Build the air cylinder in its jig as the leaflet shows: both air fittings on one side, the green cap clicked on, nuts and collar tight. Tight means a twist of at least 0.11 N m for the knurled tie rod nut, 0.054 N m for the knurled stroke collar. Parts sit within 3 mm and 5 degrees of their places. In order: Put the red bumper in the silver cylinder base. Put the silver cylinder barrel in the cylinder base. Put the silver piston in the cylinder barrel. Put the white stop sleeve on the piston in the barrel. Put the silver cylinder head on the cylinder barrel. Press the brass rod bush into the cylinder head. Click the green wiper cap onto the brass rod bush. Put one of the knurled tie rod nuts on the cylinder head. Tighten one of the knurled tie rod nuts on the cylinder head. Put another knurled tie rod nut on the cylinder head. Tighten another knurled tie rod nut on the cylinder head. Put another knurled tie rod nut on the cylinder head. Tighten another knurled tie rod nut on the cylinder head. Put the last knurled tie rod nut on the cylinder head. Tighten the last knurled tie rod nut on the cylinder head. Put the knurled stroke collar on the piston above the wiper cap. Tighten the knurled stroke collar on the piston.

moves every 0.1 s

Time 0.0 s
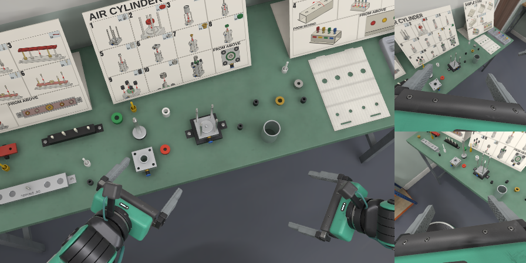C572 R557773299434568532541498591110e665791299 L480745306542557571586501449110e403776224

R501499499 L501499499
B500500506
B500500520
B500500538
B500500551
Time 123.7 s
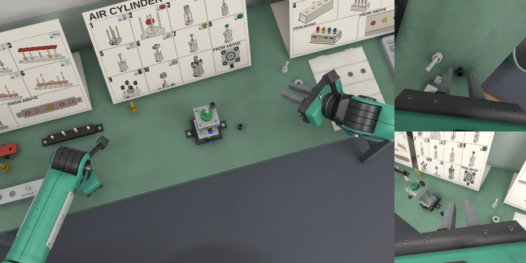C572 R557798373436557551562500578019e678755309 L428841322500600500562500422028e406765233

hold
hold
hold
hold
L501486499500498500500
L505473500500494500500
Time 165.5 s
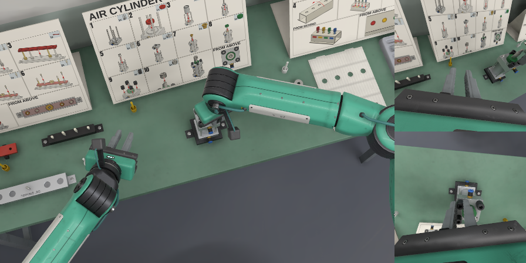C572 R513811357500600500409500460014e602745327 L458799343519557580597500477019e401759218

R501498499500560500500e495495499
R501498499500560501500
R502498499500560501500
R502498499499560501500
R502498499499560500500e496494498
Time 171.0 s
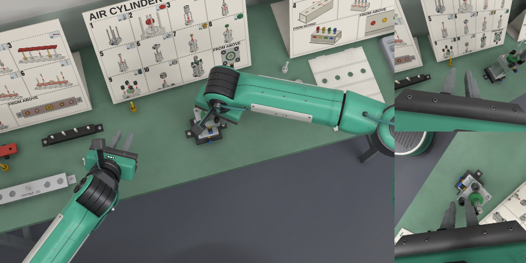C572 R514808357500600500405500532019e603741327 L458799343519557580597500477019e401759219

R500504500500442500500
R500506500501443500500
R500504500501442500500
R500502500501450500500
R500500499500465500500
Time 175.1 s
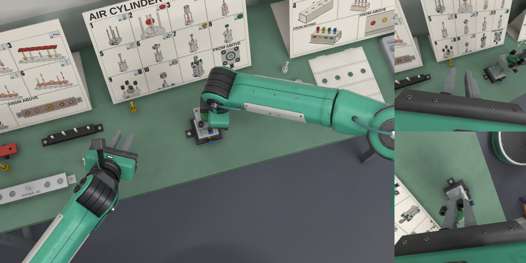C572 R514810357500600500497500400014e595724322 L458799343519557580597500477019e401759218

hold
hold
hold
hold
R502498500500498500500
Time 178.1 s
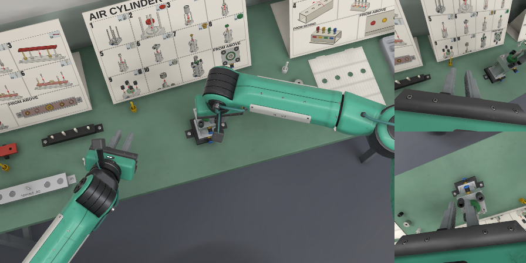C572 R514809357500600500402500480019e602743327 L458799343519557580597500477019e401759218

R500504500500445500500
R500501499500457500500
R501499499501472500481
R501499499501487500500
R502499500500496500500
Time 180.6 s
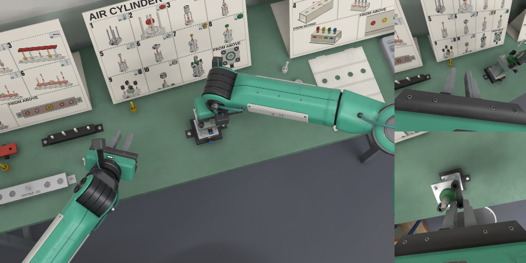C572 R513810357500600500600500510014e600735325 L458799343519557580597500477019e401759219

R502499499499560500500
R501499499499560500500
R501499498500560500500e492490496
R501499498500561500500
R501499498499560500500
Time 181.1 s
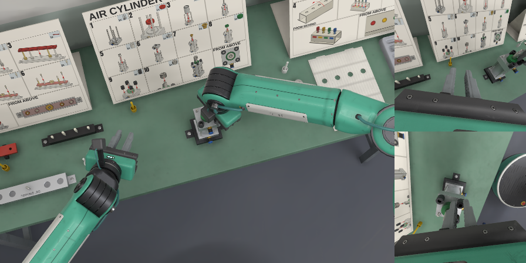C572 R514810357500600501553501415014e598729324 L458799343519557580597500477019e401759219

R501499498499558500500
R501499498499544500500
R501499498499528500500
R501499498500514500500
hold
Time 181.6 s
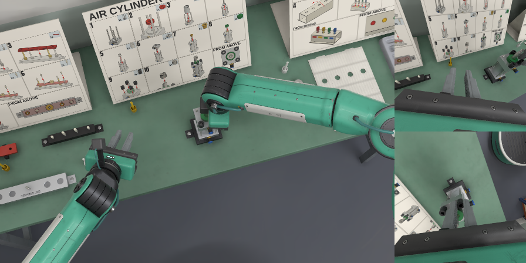C572 R514810357500600501497501400014e596726322 L458799343519557580597500477019e401759218

hold
hold
R501499499499500500510
R501499499499500500505
hold
hold
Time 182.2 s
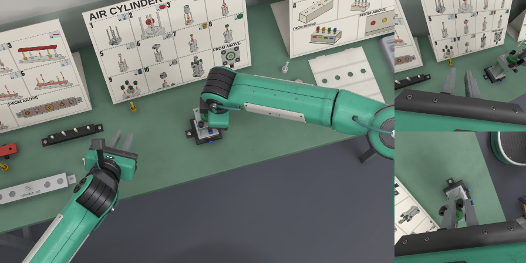C572 R513810357500600500497500400019e596726322 L458799343519557580597500477019e401759218

R502497499500493500500
R503493499501481500500
R503492498501466501500
R502494498500453501500
R502497499500445500500
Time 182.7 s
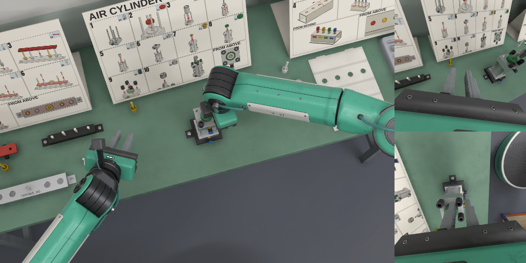C572 R514808357500600500542500409019e598727323 L458799343519557580597500477019e401759219

R501498500501443500500
R501499499501443500500e500510503
R502499498500442500500
R502499499501442500500
R502499500501442500500
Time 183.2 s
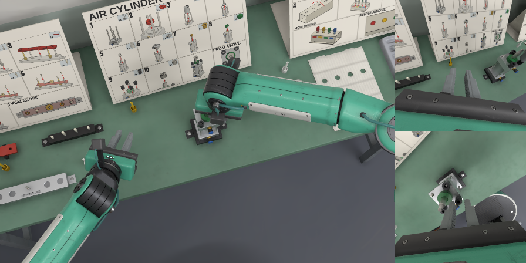C572 R514808357500600500600500493019e600732325 L458799343519557580597500477019e401759218

R501499499500443500500
R501499499500442500500
R501499499501442500500e500507501
R501499499501442500500
R501498499500443500500
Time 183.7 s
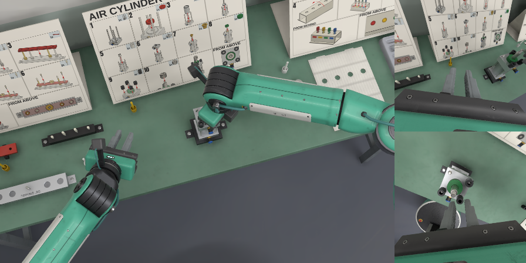C572 R514808357500600500554500584019e601737326 L458799343519557580597500477019e401759219

R501499499500443500500
R502500500500442501500
R502500499500442500500
R502499500501443500500e497506501
R501499499501442500500
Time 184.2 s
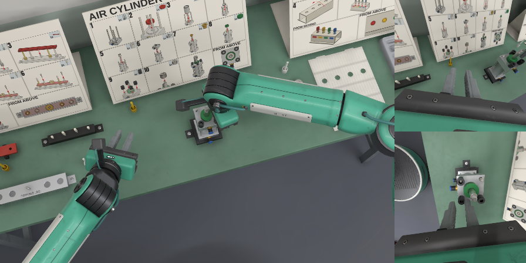C572 R514808357500600500452500588019e602740327 L458799343519557580597500477019e401759219

R501499499500443500500
R501499499500442500500
R501501500500443500500
R500504500500443500500e496507500
R499505500500442500500e494507500
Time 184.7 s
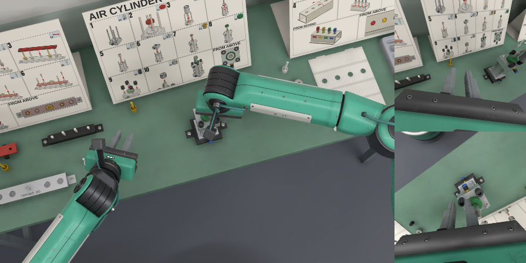C572 R514809357500600500400500501019e602744327 L458799343519557580597500477019e401759218

R499504500501442500500e496507500
R501503500501450500500
R502500499500465500500
R502499499500480500481
hold
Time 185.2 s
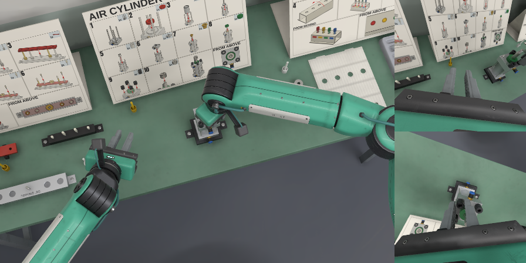C572 R514810357500600500428500431014e602746328 L458799343519557580597500477019e401759219

hold
hold
R501499499500513500500
R501499499500537500500
R501499499500554501500
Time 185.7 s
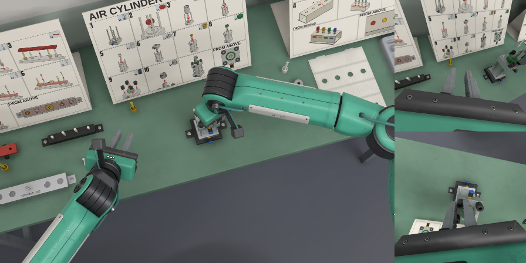C572 R513810357500600500413500450014e602746328 L458799343519557580597500477019e401759219

R501499500500559501500
R501499500499560501500e497496499
R501499500499561501500
R501499500500561500500
R502499499500561500500
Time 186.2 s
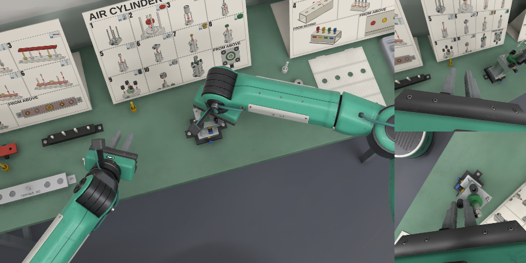C572 R513810357500600500416500555014e601743327 L458799343519557580597500477019e401759218

R502499499500561500500
R502499499500560500500
R502499499500560500500e495495499
R502499499499560500500
R502499498499560500500
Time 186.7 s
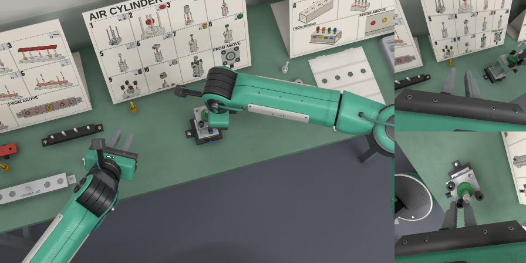C572 R513810357500600500513500599014e601740327 L458799343519557580597500477019e401759219

R502499498500560500500e495493498
R501499498500561500500
R501499498499560500500
R501499499499561500500
R501499499500561500500
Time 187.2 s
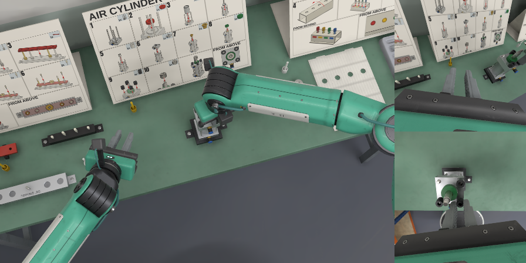C572 R513810357500600500594500533014e600736326 L458799343519557580597500477019e401759219

R501499500500561500500
R501499499500561500500e494492497
R502499499500561500500
R502499499500561500500
R502499500499560500500
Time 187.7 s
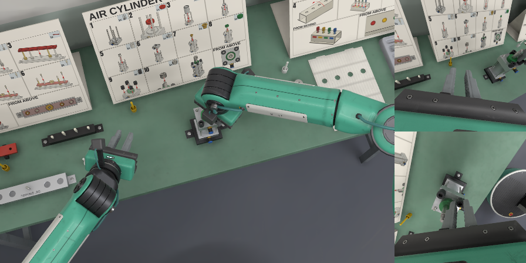C572 R513810357500600500571500430014e598732324 L457799343519557580597500477019e401759218

R502499499499561500500e492491496
R502499499500553500500
R502499498500537500500
R502499498500521500500
R501499499500509500500
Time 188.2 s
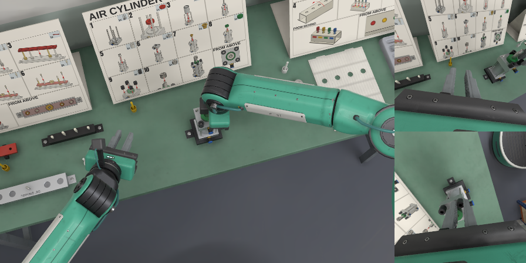C572 R513810357500600501499501400014e597727323 L458799343519557580597500477019e401759219

R501499499
hold
hold
R501499499500500501510
R501499499500500501505
hold
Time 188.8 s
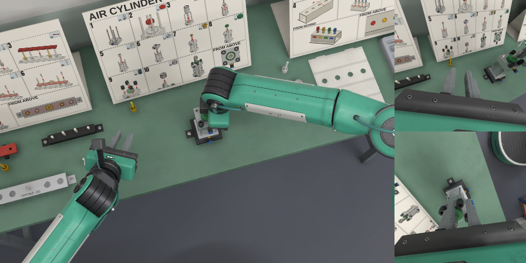C572 R513810357500600500497500400019e597727323 L458799343519557580597500477019e401759219

R502499499500500500500
R502495499
R501487499
R501478499
R502474499
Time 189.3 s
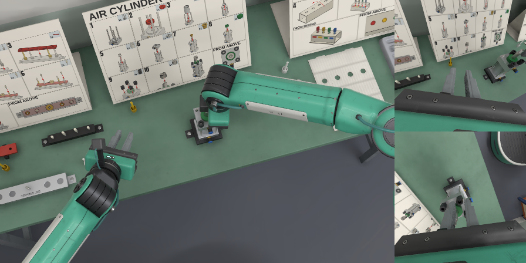C572 R513806357500600500497500400019e597725322 L458799343519557580597500477019e401759218

R502475499
R501479499
R501485500
hold
hold
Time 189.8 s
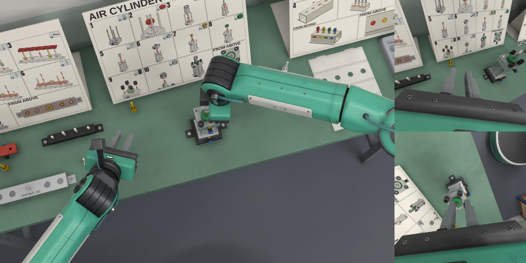C572 R513797357500600500497500400019e598721321 L458799343519557580597500477019e401759219

hold
hold
R508502501500493500512
R515506504500484500500
R523510508500475500500
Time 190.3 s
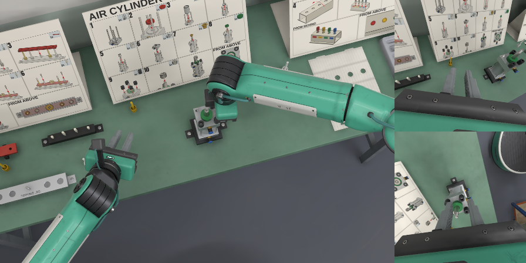C572 R517799359500600500513500401031e601722322 L458799343519557580597500477019e401759219

R530513511500467500500
R537516514500459500500
R542519515500453500500
R545521516501450500500
R546522517501449500500
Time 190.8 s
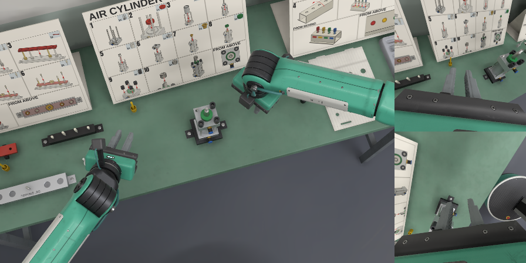C572 R538809367500600500581500442031e618730326 L458799343519557580597500477019e401759218

R545520517500449500500e531518503
R544520517500449500500e530517501
R544521517501449500500e530519500
R544521516501450500500e528518499
R543520516500451500500
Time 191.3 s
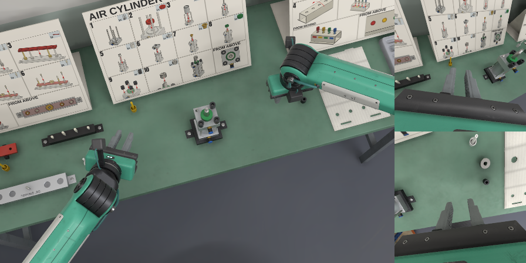C572 R561821376500600500595500531031e635739326 L458799343519557580597500477019e401759218

R541518515500454500500
R534515512501462500500
R526511509501470500500
R519509506500478500500
R514506505500484500500
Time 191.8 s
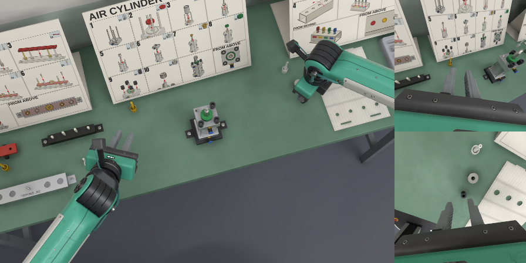C572 R576828382500600500562500578031e645746325 L458799343519557580597500477019e401759218

R508503503500491500500
R503500500
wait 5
R500499499
hold
hold
hold
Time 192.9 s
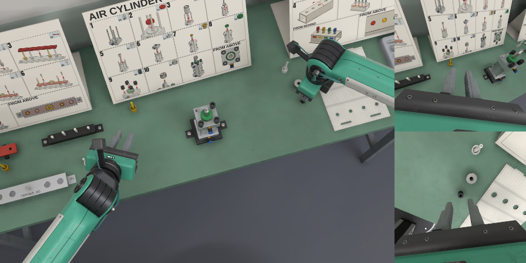C572 R577828382500600499558500582031e646747325 L458799343519557580597500477019e401759218

R501509499
R501519500
R501523500
R500519500
R501517499
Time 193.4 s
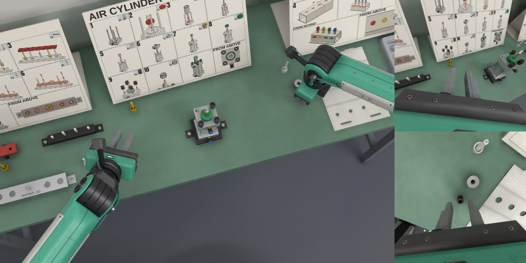C572 R577837383500600499558501582031e645751325 L458799343519557580597500477019e401759218

R501514499
R501508499
R500502499
hold
R500499499501500500470
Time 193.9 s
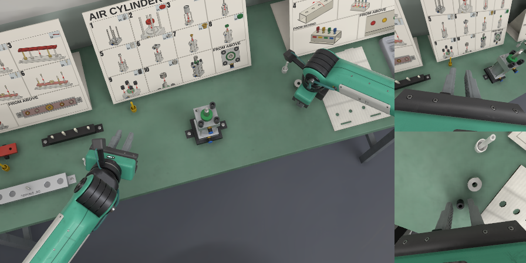C572 R577841383500600499558500582031e644753326 L458799343519557580597500477019e401759218

hold
hold
hold
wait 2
R499485499500498500500
R495472501500493500500e496486500
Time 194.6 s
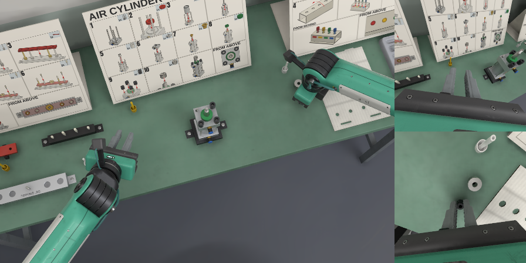C572 R577839383500600500557500582014e645752326 L458799343519557580597500477019e401759218

R481466506500479500500e481486504
R465468509500464500500
R455470510500455500500
R453471508501452500500
R452472503501451500500
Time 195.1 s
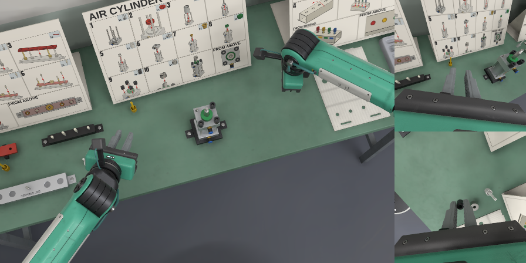C572 R559823387500600500496500600014e629747328 L458799343519557580597500477019e401759218

R451473499501451500500
R451474494501451500500
R451475491500451500500
R452475488500451500500
R452475485501451500500
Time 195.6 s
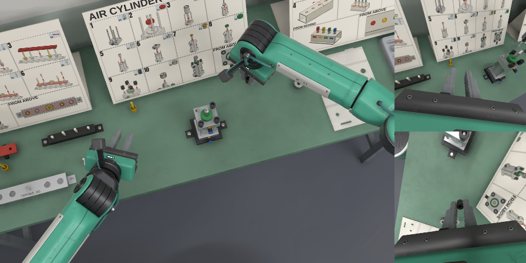C572 R532809384500600499418500558014e606745328 L458799343519557580597500477019e401759218

R454475481501451500500e457491492
R455475477501450500500
R459475473500451500500
R463476469500453500500
R470480469500459500500
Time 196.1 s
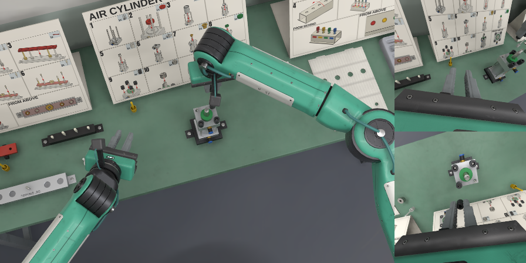C572 R508796372500600500404500472014e589740324 L458799343519557580597500477019e401759218

R477486473500465501500
R487498483500478501500
R495510492500490500500
R499519497
R501522499
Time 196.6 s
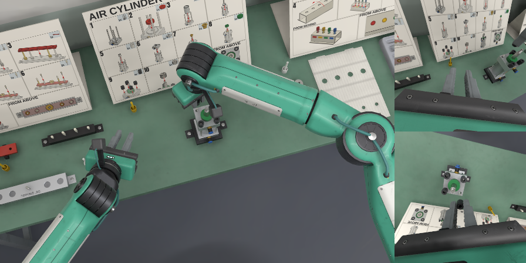C572 R501798364500600500420500440014e585741323 L458799343519557580597500477019e401759219

R502523499
R502521499
R501513499
hold
hold
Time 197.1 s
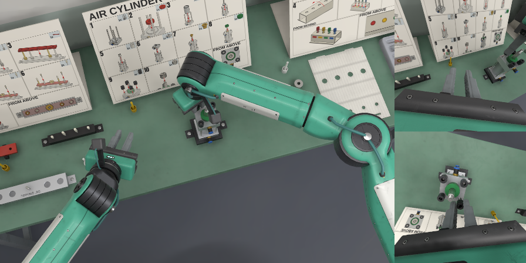C572 R501806364500600500420500440014e585745323 L458799343519557580597500477019e401759219

hold
R502499499
hold
R503499499
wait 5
R502499499
hold
hold
hold
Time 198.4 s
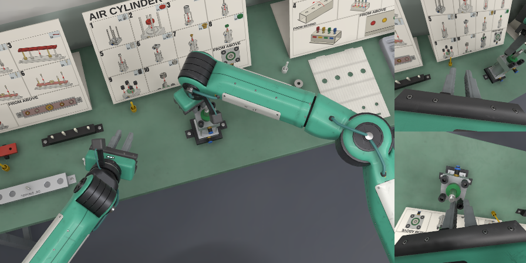C572 R501806364500600500420500440014e586745323 L458799343519557580597500477019e401759219

R501501499
R501503500
R501505500
R501505499
R501506499
